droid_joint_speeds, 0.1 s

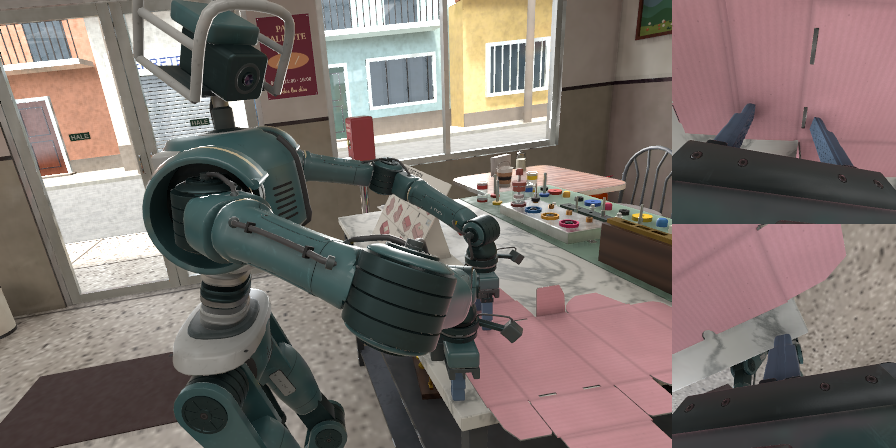R joints 82 45 -112 109 -105 65 -107, 398 -186 24, 0 1 -100, -8 -100 -1, 0. L joints 76 14 -101 67 -97 71 -128, 523 61 15, 1 0 -100, -7 -100 0, 74. Torso joints 443. Base. Camera 245 -745 530, -4 95 -30, 99 1 -11

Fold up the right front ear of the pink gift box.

[0.06, 0.02, 0.01, -0.13, 0.12, 0.01, -0.69, 1.00, 0.02, 0.36, -0.07, 0.57, -0.12, -0.03, 0.29, 0.33, 0.002, 0.000, 0.000, 0.00]
